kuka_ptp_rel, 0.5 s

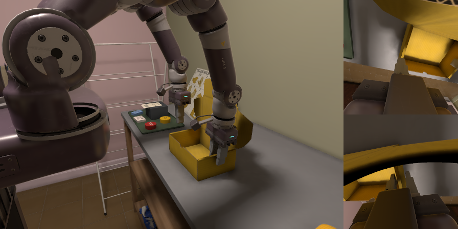R joints -6 45 34 79 18 22 -5, 472 -115 920, 1 12 -99, -10 -99 -12, 27. L joints -9 42 21 89 4 28 4, 477 117 979, 0 -3 -100, -3 -100 3, 0. Torso joints 844. Base. Camera 59 -542 1272, 47 82 -33, 86 -51 -3

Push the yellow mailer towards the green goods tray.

R: PTP_REL {A1 -2.93, A2 1.50, A3 -2.12, A4 0.15, A5 -14.09, A6 0.77, A7 16.06}
L: PTP_REL {A1 0.37, A2 -0.14, A3 0.01, A4 0.33, A5 -0.63, A6 -0.06, A7 0.39}
